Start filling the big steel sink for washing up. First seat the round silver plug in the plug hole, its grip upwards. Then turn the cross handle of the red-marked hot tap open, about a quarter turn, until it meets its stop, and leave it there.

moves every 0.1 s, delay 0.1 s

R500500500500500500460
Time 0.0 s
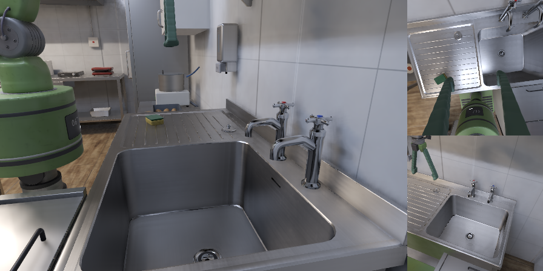C518 R465492488500600500521500402140e372385479

R500503501500500500460
R501507503500500500460
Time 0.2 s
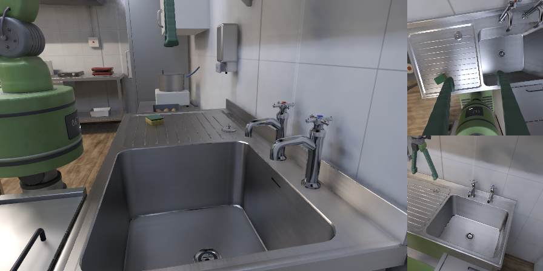C518 R465492488500600500521500402140e372385479

R503516507
R505526512500500500460
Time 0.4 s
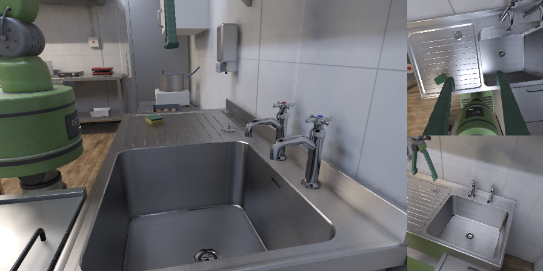C518 R465494489500600500521500402133e372385480

R507535516500500500460
R509542519500500500460
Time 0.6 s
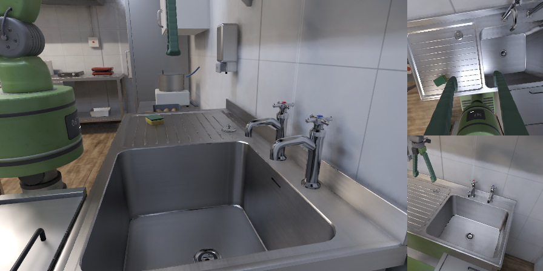C518 R467503493500600500521500402111e377387481

R512544520500500499460
R515544520501500499460
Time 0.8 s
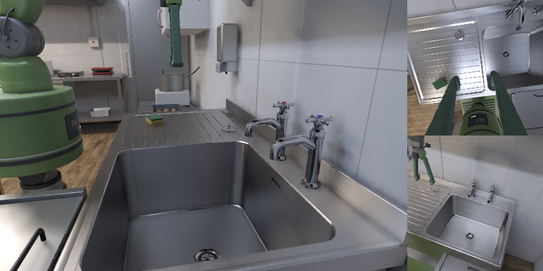C518 R469513497499600499521499402094e383390484

R519543520501500499465
R523542521
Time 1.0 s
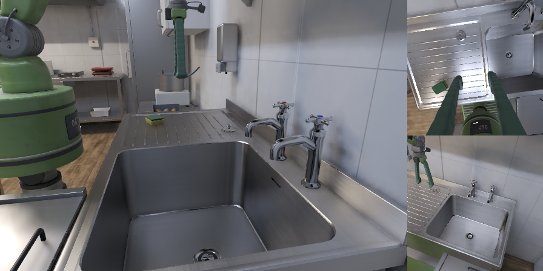C518 R473522502499600500521500402076e390394486

R526539521
R529537520
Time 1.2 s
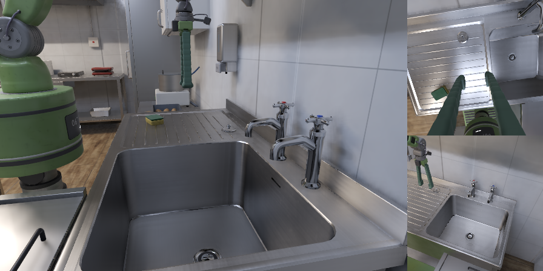C518 R479531507499600499521500402058e398400489

R532534519
R535532519
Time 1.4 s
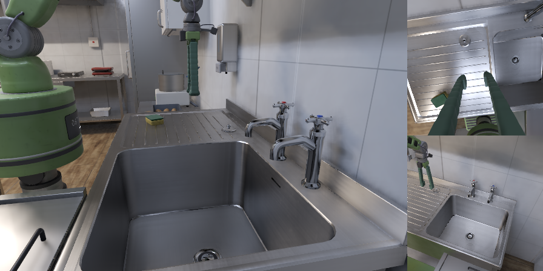C518 R484537510499600499521500402059e402403491

R538529519
R540527518
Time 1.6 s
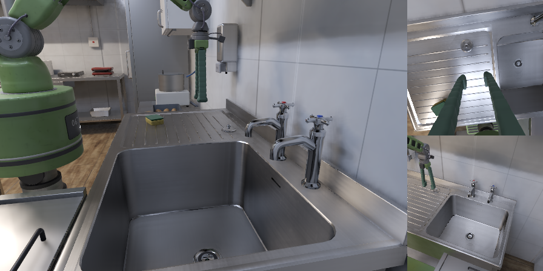C518 R494546515499600499521500402059e414415495

R543524517
R544522516
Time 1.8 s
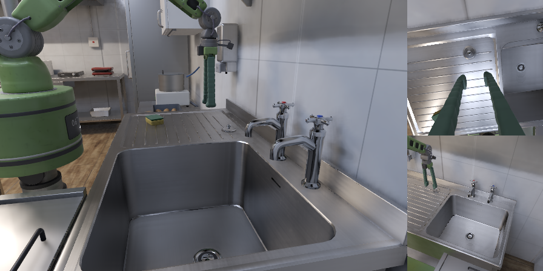C518 R503552519499600499521500402059e421425498

R541519515
R536516512
